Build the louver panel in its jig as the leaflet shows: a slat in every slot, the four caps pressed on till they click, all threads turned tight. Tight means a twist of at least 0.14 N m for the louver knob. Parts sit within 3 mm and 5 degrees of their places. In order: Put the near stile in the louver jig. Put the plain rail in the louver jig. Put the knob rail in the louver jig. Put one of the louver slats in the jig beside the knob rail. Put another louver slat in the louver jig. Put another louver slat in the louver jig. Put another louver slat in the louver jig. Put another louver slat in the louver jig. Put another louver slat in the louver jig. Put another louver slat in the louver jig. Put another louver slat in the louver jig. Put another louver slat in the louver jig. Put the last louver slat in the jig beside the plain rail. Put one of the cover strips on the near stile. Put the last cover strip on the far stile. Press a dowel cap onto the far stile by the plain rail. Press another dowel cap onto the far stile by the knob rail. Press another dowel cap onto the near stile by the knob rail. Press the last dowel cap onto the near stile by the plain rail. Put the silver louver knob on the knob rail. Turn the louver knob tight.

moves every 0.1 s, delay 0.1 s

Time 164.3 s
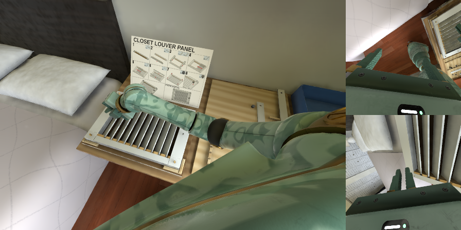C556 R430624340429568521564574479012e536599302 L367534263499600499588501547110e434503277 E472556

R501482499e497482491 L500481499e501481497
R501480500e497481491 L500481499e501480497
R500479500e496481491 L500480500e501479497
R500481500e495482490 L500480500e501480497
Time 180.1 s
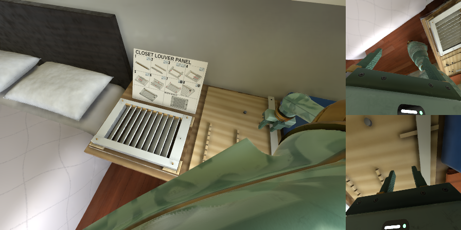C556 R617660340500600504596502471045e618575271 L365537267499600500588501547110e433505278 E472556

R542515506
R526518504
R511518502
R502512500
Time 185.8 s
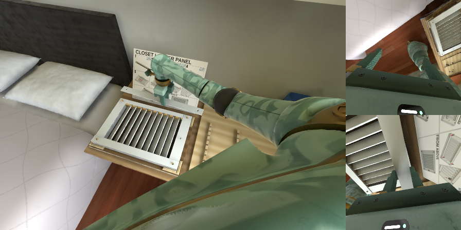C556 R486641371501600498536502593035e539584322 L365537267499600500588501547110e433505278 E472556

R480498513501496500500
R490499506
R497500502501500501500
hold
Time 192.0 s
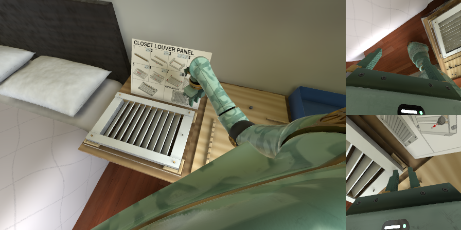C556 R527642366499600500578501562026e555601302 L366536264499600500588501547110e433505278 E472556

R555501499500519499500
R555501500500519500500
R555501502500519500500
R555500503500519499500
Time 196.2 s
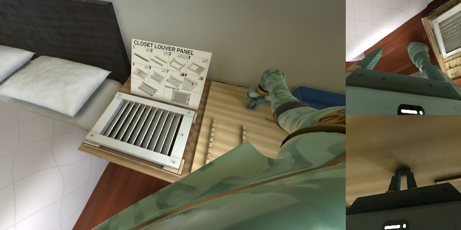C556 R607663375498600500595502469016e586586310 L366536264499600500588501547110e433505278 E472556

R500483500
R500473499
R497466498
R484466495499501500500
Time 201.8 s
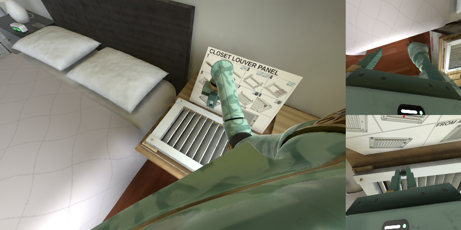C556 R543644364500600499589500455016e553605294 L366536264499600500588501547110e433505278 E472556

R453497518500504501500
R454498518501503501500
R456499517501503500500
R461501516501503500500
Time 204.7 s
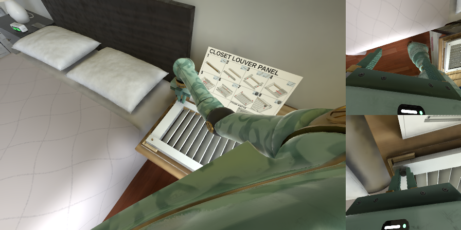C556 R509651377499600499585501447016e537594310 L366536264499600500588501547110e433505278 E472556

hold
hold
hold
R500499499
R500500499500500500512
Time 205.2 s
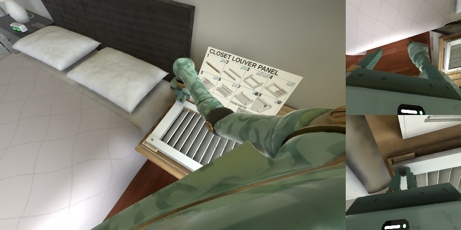C556 R509651377499600499585501447016e537594310 L366536264499600500588501547110e433505278 E472556

hold
hold
hold
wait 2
R500493500
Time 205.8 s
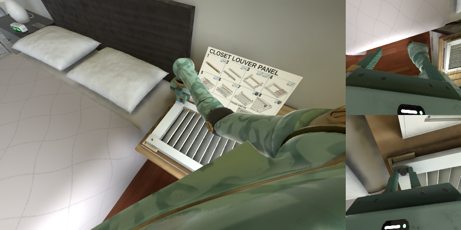C556 R509651377499600499585501447028e537594310 L366536264499600500588501547110e433505278 E472556

R500485500e501500501
R500482500
R501484499
R500490499
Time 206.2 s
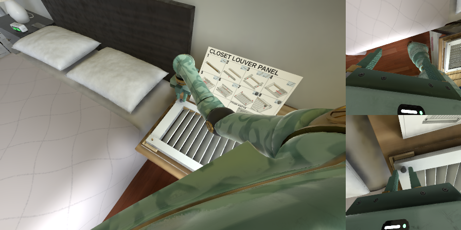C556 R509646377499600499585501447028e537594310 L366536264499600500588501547110e433505278 E472556

hold
hold
hold
R500497500e496497499 L500497499
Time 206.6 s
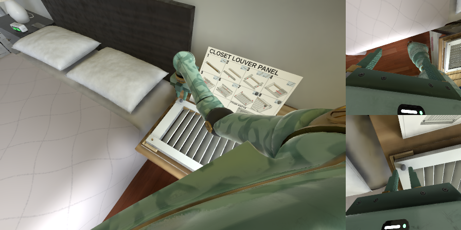C556 R509643377499600499585501447028e536594310 L366536264499600500588501547110e433505278 E472556

R500490500e488489496 L501490499e501490498
R500481500e483480494 L501482499e501482497
R501475499e481475494 L500476498e501477496
R501474499e480473494 L500474499e500476495
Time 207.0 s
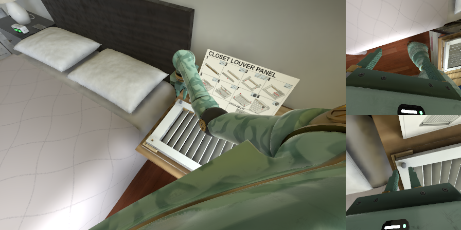C556 R509642378498600499585501447028e531595309 L366535265499600500588501547110e433506278 E472556

R500478499e484473495 L500478500e501478497
R500482500e487473497 L500482500e501481498
R501488500e488474497 L500488500e501486500
R501495499e489484498 L500495500
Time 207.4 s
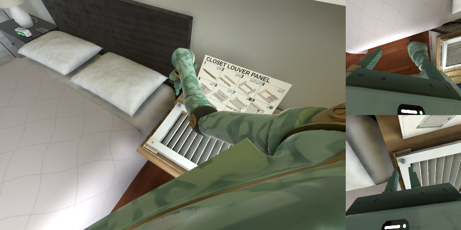C556 R508642380498600499585501447028e523592309 L365535266499600500588501547110e433505278 E472556

Re493495498
hold
hold
hold
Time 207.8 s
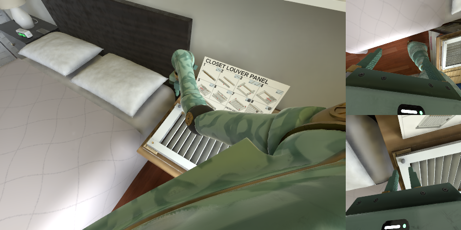C556 R508644380498600499585501447028e520589308 L365537267499600500588501547110e433505278 E472556

B499501498
B492505490
B482510476
B472516463
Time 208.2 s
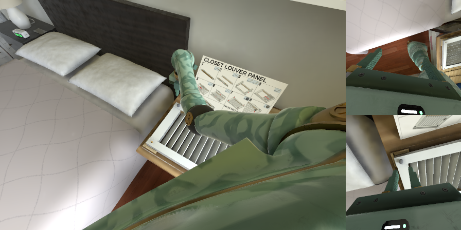C556 R508644379499600499585501447028e520589309 L365537266499600499588501547110e432505278 E472556

B465521454
B462523449
B462523449
B466521455
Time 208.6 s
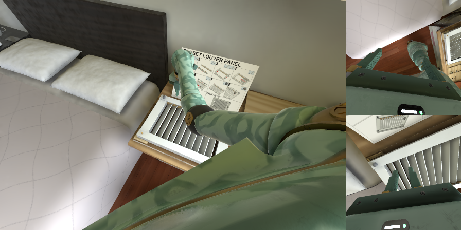C556 R507643380498600500585501447028e518590312 L365537267499600500588501547110e431505280 E472556

B474516465
B484509478
hold
hold
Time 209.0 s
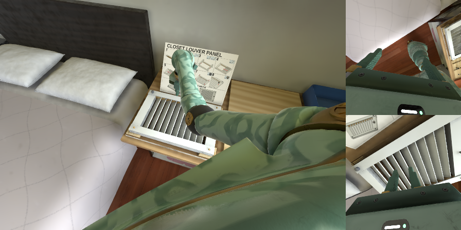C555 R507643380498600500585501447028e520590310 L365537267499600500588501547110e432505280 E472556

hold
hold
hold
hold
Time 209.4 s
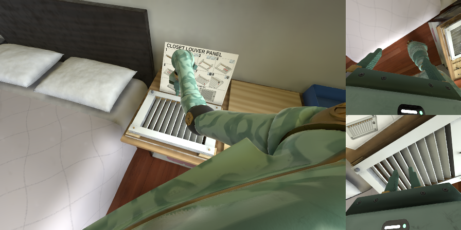C556 R508644380498600499585501447028e520590309 L365537267499600500588501547110e433505279 E472556

hold
R508501496
R518501490500499500500
R530502483
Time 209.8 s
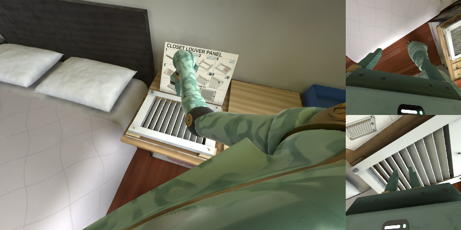C556 R510644379498600499585501447028e521590307 L365537267499600500588501547110e433505278 E472556

R541503478500498500500
R547505475
R549505473499498499500
R549505472499497499500
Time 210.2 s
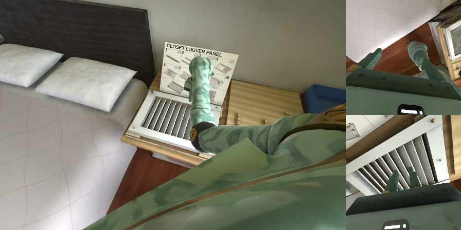C556 R527646370498600500586502449028e524598299 L365537267499600500588501547110e432505278 E472556

R549505473e518515480
R550505473499498499500e521514482
R550505473499497500500
R550504474
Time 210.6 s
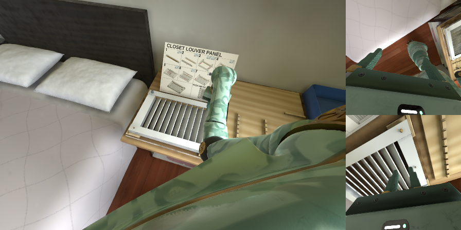C556 R549648358498600500588501453028e531605290 L365537267499600500588501547110e432505278 E472556

R549504474500498499500
R549505473500498499500
R550505473499498500500e526508485
R549505473499498500500
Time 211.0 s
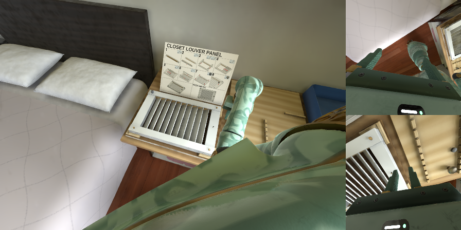C556 R570650347498600500590502455028e540609283 L365537267499600500588501547110e433505279 E472556

R549504474500498499500
R549504474500497499500
R549505473
R549505474500498500500
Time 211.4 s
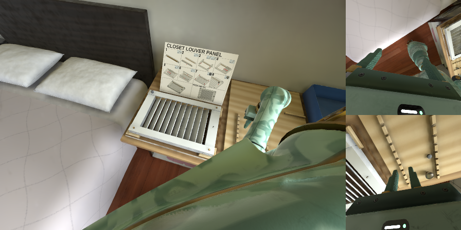C556 R592653335499600500591501459028e552611277 L365537267499600500588501547110e433505278 E472556

R549504474500498500500
R549504474500498500500
R549504474500497500500e536495483
R549504473e537492482
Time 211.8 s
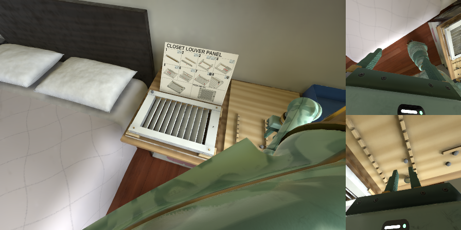C556 R613655324498600500592502462028e565610271 L365537267499600500588501547110e432505278 E472556

R549504474500498499500e534490484
R549504474500497499500e533489487
R549504474
R548505474500498499500
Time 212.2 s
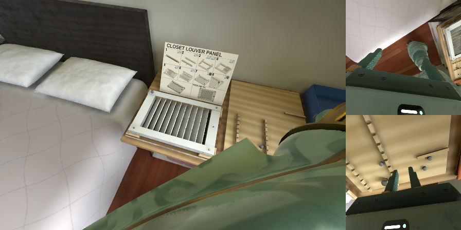C556 R635657313498600500594501465028e581606264 L365537267499600500588501547110e432505278 E472556

R547508474500498499500
R539517479500498499500
R527525485500498499500
R515526492
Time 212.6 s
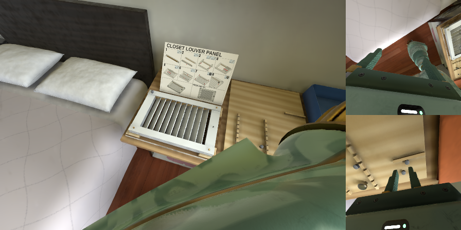C556 R653663303498600500595502468028e594599262 L365536267499600500588501547110e432505279 E472556

R505522496
R500513499
hold
hold
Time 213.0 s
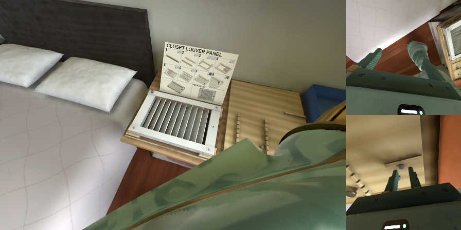C556 R656671302499600500595501468028e598597263 L365537267499600500588501547110e432505278 E472556

hold
hold
hold
R498504500
R496509500501499501500
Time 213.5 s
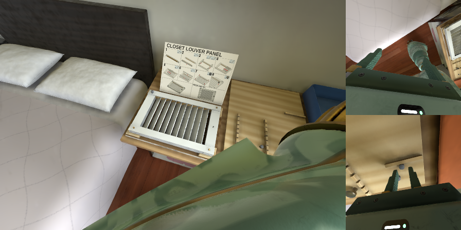C556 R655671302499600500595501468028e598597263 L365537267499600500588501547110e432505278 E472556

R497513500
R499515500
R500513500
R500510500
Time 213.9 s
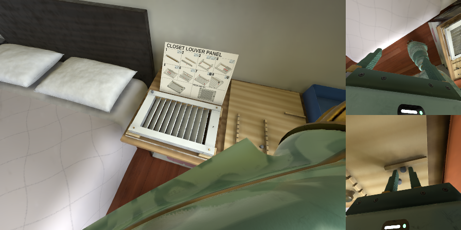C556 R654677302498600501595502469028e598597265 L365537267499600500588501547110e432505278 E472556

hold
R500501500
hold
R500500499500500500472
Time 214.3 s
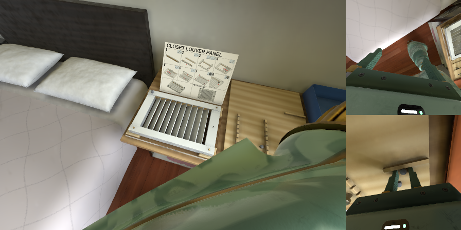C556 R654679302498600501595502469028e598597266 L365537267499600500588501547110e432505278 E472556

hold
hold
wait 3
R499491500
R499481500
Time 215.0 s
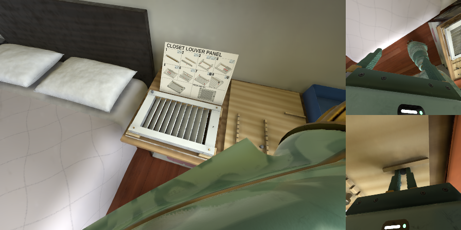C556 R654679302498600501595502469016e598596266 L365537267499600500588501547110e432505278 E472556

R499470500
R497462503
R484466513
R471476524e480513507
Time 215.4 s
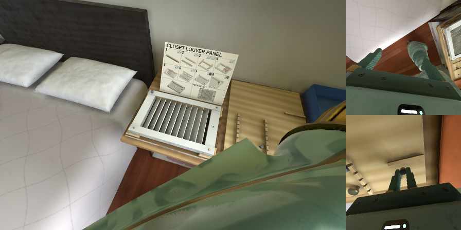C556 R654667302499600501595501469016e596598261 L365537267499600500588501547110e432505279 E472556

R461488531500501501500e475514513
R458495535
R457499535
R457499535500500500500
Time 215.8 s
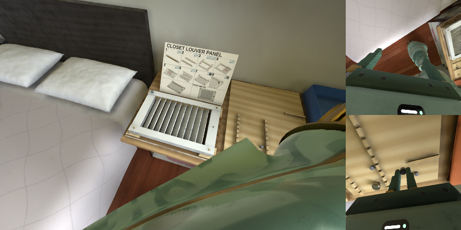C556 R639660314499600501595501469016e587604265 L365537267499600500588501547110e433505278 E472556

R457499535
R457499536
R458499535
R458499535
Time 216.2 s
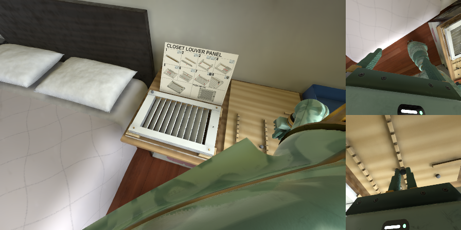C556 R620660330499600500595501469016e576608272 L365537267499600500588501547110e433505279 E472556

R457499535
R457499535
R457499535
R458499535
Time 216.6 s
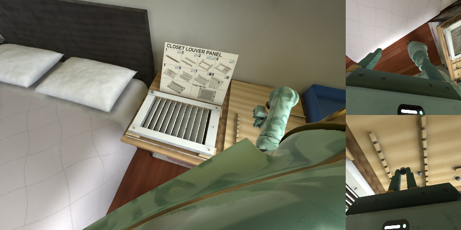C556 R601659345499600500595501469016e567608282 L365537267499600500588501547110e433505279 E472556

R458499534
R458499534
R458498535
R458498535
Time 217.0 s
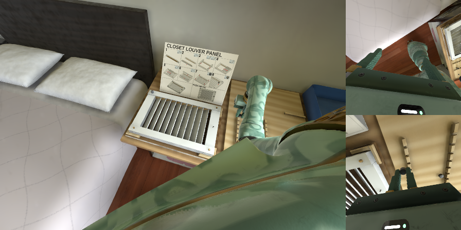C556 R583659360499600500595501469016e558606292 L365537267499600500588501547110e433505279 E472556

R460500533
R464502530
R474506521
R485510512
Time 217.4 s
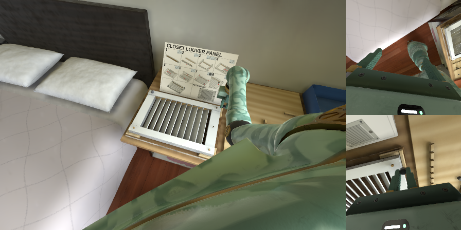C556 R566659375499600499595500469016e552601304 L365537267499600500588501547110e433505278 E472556

R494507505
R500502501
hold
hold
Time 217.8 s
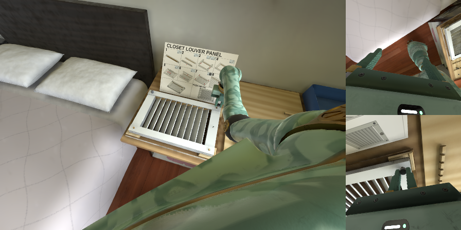C556 R561662378499600500595501469016e552599307 L365537267499600500588501547110e432505278 E472556

R499503499
R498507499500499501500
R498508499
R499507498
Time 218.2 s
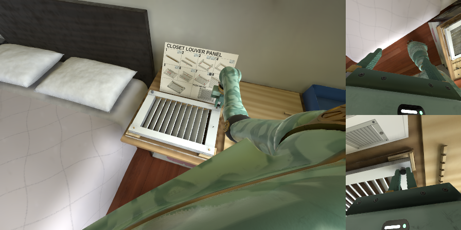C556 R561663378498600500595501469016e552599307 L365537267499600500588501547110e433505278 E472556

R499506499
R500505499
R500504500
R501504500
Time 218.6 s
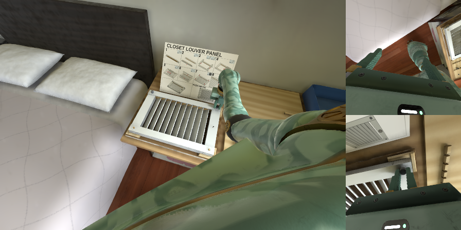C556 R561666378498600500595502470016e553599307 L365537267499600500588501547110e433505279 E472556

R501505500
R501506499
R501508500
R501509500
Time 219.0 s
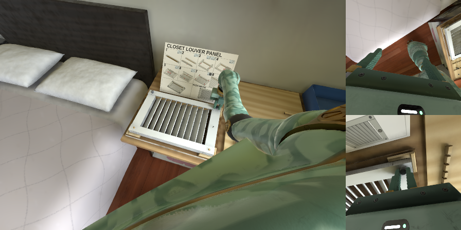C556 R561667378498600500595502470016e553599307 L365537267499600500588501547110e433505279 E472556

hold
hold
R501506499
R501502499
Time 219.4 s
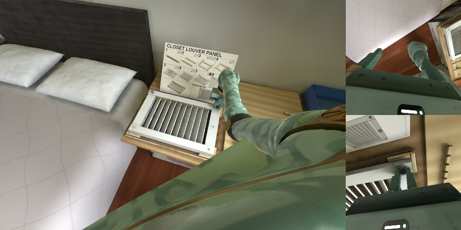C555 R561667379498600500595502470016e553599308 L365537267499600500588501547110e433505279 E472556

R501500500
R501498500
hold
hold
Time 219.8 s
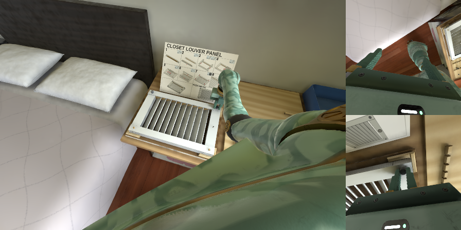C556 R561667378498600500595502470016e553599307 L365537267499600500588501547110e433505278 E472556

hold
R500500500500500500512
hold
R500500499
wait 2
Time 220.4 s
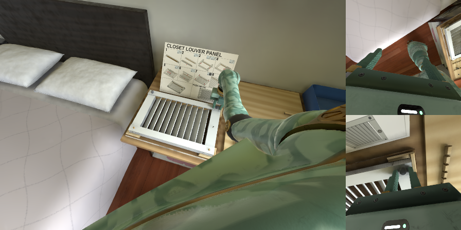C556 R561667378498600500595502470028e553599307 L365537267499600500588501547110e432505278 E472556

hold
hold
hold
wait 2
R500491499
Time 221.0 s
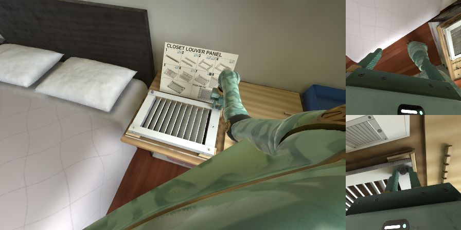C556 R561667378498600500595502470028e553599307 L365537267499600500588501547110e433505278 E472556

R502483497500501500500
R512482488500505500500
R523485477500509500500
R532491468500512500500e504514475
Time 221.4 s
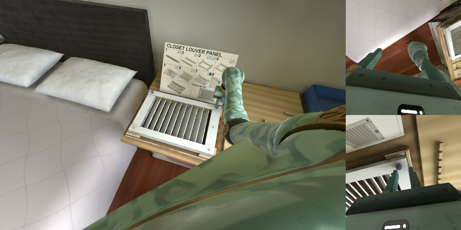C556 R564661374498600500594502465028e551601304 L365537267499600500588501547110e433505278 E472556

R537497463499515500500e507514474
R539500462499515500500
R539500462499515500500
R539500461499515499500
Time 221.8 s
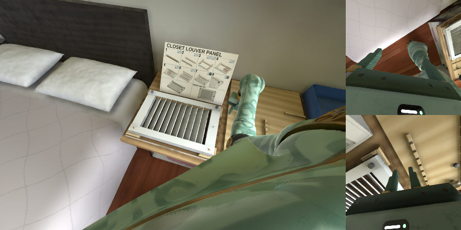C556 R580659359498600500584502446028e553606293 L365537267499600500588501547110e432505278 E472556

R539500461499514499500
R539500462500512500500
R539501462500510500500
R539501463500507499500
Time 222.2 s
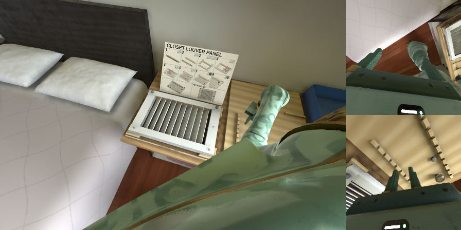C556 R597659342498600501572502431028e556609284 L365537267499600500588501547110e432505278 E472556

R538501464499505499500e519502480
R538501463499503500500
R539501462500502500500
R539500463
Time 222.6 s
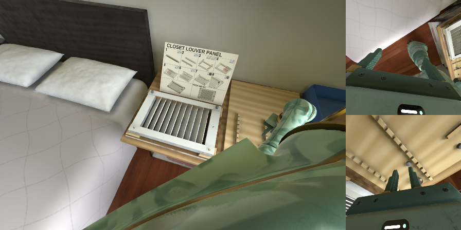C556 R614660326498600501567502426028e563610275 L365537267499600500588501547110e432505278 E472556

R538500463
R538499463
R538499462
R538500463
